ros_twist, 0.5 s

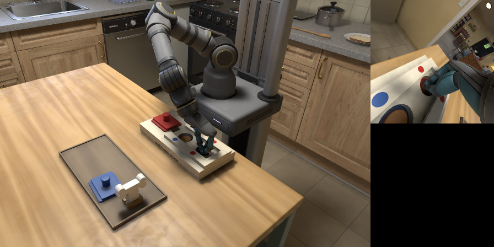R 382 256 38, 1 0 -100, -19 98 0, 0, tips 11 33 103, 19 40 105, 3 41 104. Base. Camera 846 709 565, -54 -63 -56, -77 64 2

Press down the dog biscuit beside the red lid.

twist: {linear: {x: -0.004, y: -0.004, z: 0.000}, angular: {x: 0.00, y: 0.01, z: -0.01}}
gripper: {position: 0.000}
thumb: {thumb_x: 0.002, thumb_y: 0.000, thumb_z: 0.001}
index: {index_x: 0.000, index_y: 0.000, index_z: 0.000}
middle: {middle_x: 0.002, middle_y: -0.002, middle_z: -0.002}
cmd_vel: {linear: {x: 0.000, y: 0.000}, angular: {z: 0.000}}
